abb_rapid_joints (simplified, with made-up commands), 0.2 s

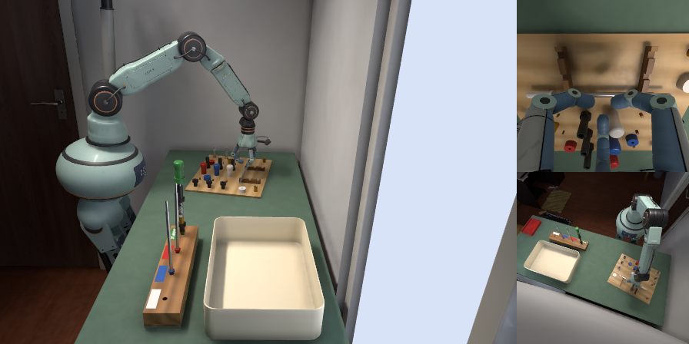R joints -15 51 90 -1 37 146, 527 148 63, -2 0 -100, -64 -77 1, 26, tips 0 -21 132, 18 10 131, -18 11 131. Torso joints 319. Base. Camera 528 -1519 776, 3 91 -41, 100 -2 3
MoveAbsJ [-15.2,50.6,89.8,-1.4,36.7,146.2], v10, fine, tool0;
g_MoveTo 26.2;
Set_thumb [0.0,-21.2,131.9];
Set_index [17.8,10.4,131.5];
Set_middle [-18.4,10.9,131.4];
Set_torso [319.2];
Set_base [0.0,0.0,0.0];

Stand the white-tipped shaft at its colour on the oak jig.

MoveAbsJ [-15.3,53.0,90.0,-1.9,33.0,146.7], v150, fine, tool0;
g_MoveTo 28.6;
Set_thumb [0.0,-22.1,133.0];
Set_index [19.7,10.9,132.7];
Set_middle [-19.4,11.4,132.6];
